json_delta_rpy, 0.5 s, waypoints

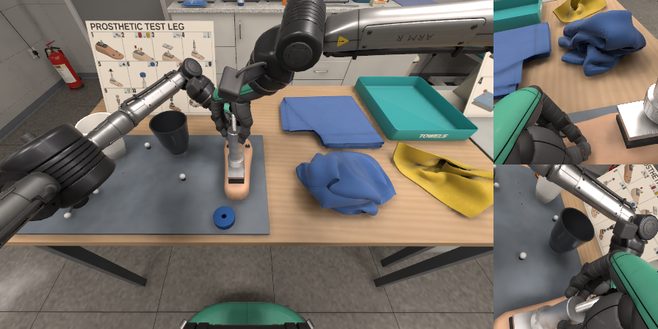R 457 27 993, -1 -1 -100, 64 77 -1, 26, tips 16 25 125, 23 65 125, 6 67 125, -10 40 66, -21 39 59. L 551 27 862, -46 -8 -88, -18 98 0, 0, tips 19 -41 124, 17 -51 126, 6 -44 69, -10 -41 62, -22 -40 56. Base. Head 0 42. Camera 146 0 1268, 64 0 -77, 0 -100 0

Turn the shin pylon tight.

{"right": {"position": {"x": 1.6, "y": -0.2, "z": -1.1}, "rotation": {"roll": 0.2, "pitch": -0.3, "yaw": -47.4}, "grip": 0.07, "thumb": {"thumb_x": 2.6, "thumb_y": 27.9, "thumb_z": -9.7}, "index": {"index_x": -1.1, "index_y": -12.7, "index_z": -4.3}, "middle": {"middle_x": -0.1, "middle_y": -13.4, "middle_z": -5.4}, "ring": {"ring_x": 0.0, "ring_y": 0.5, "ring_z": -4.7}, "little": {"little_x": 0.8, "little_y": 0.1, "little_z": -4.2}}, "left": {"position": {"x": -2.7, "y": -0.9, "z": -10.3}, "rotation": {"roll": -0.1, "pitch": 0.2, "yaw": 0.0}, "thumb": {"thumb_x": -2.1, "thumb_y": -7.7, "thumb_z": -2.2}, "index": {"index_x": 1.5, "index_y": 6.1, "index_z": -2.2}, "middle": {"middle_x": 0.0, "middle_y": -0.3, "middle_z": -4.4}, "ring": {"ring_x": 0.0, "ring_y": -1.6, "ring_z": -4.2}, "little": {"little_x": 0.4, "little_y": -1.0, "little_z": -3.2}}, "base": {"forward": 0.0, "left": -0.1, "turn_left": 0.0}}
